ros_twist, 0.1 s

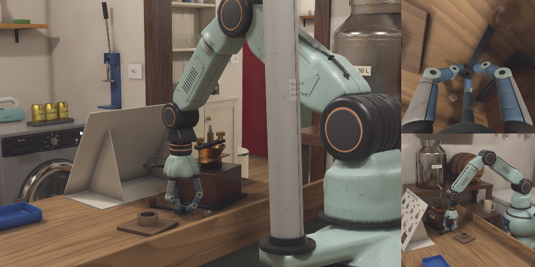R 535 112 14, 1 0 -100, 46 -89 0, 20, tips 0 -17 145, 17 9 146, -15 9 145. Base. Camera -760 713 457, 88 -45 -17, -45 -89 -1

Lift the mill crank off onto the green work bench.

twist: {linear: {x: 0.000, y: 0.000, z: 0.000}, angular: {x: 0.00, y: 0.00, z: 0.00}}
gripper: {position: 0.006}
thumb: {thumb_x: 0.000, thumb_y: -0.060, thumb_z: 0.030}
index: {index_x: 0.100, index_y: 0.060, index_z: 0.070}
middle: {middle_x: -0.080, middle_y: 0.040, middle_z: 0.050}
cmd_vel: {linear: {x: 0.000, y: 0.000}, angular: {z: 0.00}}
